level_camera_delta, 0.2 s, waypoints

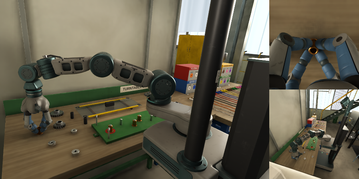R -412 416 663, 0 100 0, -98 0 18, 14, tips 0 -18 155, 17 0 155, 0 15 155, -17 0 155. Base. Camera 443, 2 30 96, 100 -6 0

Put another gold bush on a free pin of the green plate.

R500493500500500500486t500507496i487500493m500488493r513500493 B500500500
